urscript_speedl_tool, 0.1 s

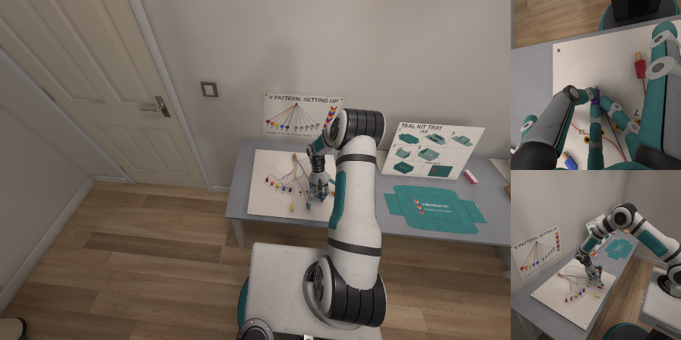R 341 850 448, 24 83 -50, -35 55 75, 11, tips 0 -12 147, 105 -34 136, 8 11 148, -9 12 148, -105 -34 136. Base. Camera 1703, 0 81 58, 100 0 0

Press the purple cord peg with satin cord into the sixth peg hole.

speedl(in_tool([0.030, -0.007, -0.085, -0.39, -0.03, 0.13]), a=5)
rq_move(255)
set_thumb([0.000, 0.082, -0.070])
set_index([-0.015, 0.005, 0.012])
set_middle([-0.050, -0.061, -0.060])
set_ring([0.040, -0.060, -0.060])
set_little([0.015, 0.005, 0.012])
set_base([0.000, 0.000, 0.00])
